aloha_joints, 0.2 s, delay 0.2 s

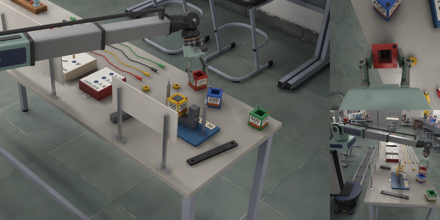R joints 16 85 247 266 -27 -87 -86, 952 -360 50, -14 -44 -89, -95 30 0, 58. Torso joints 690. Base. Camera -550 -1511 1260, 60 53 -59, 68 -73 4
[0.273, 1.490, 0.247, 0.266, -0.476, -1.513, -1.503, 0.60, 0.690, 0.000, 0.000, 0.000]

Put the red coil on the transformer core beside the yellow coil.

[0.282, 1.528, 0.241, 0.260, -0.475, -1.536, -1.541, 0.50, 0.691, 0.000, 0.000, 0.000]
